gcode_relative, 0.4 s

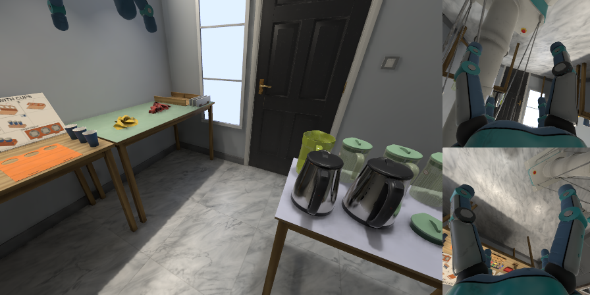R 430 -65 1327, 1 0 -100, -33 94 0, 126, tips 0 -81 118, 82 0 118, 0 82 118, -82 0 118. L 19 283 687, 24 -68 -69, 18 73 -66, 126, tips 0 73 123, 73 0 123, 0 -73 123, -73 0 123. Base. Head -35 28. Camera 149 -51 1293, 72 -51 -47, -57 -82 0

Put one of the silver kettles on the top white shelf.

T1 G91 G1 X0.7 Y0.0 Z-0.3
T2 G91 G1 X0.2 Y0.0 Z0.0
M100 (base) 4.6 0.5 -3.9
